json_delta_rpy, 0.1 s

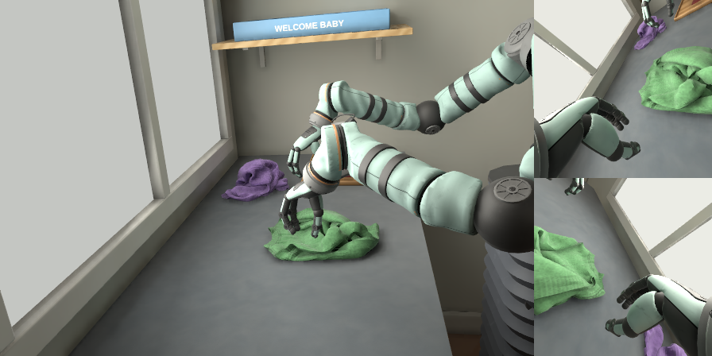R 595 -167 901, 0 0 -100, 86 51 0, 30, tips 13 18 105, 18 61 105, 3 60 105. L 560 169 899, 0 0 -100, -87 48 0, 31, tips 13 -18 104, 18 -61 105, 3 -61 105. Base. Camera 438 987 1290, 21 -92 -32, -98 -19 -9

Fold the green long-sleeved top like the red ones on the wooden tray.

{"right": {"position": {"x": 6.0, "y": 7.5, "z": -2.6}, "rotation": {"roll": 0.0, "pitch": 0.1, "yaw": 3.4}}, "left": {"position": {"x": 8.1, "y": -11.8, "z": -3.3}, "rotation": {"roll": -0.1, "pitch": 0.2, "yaw": 0.6}}}
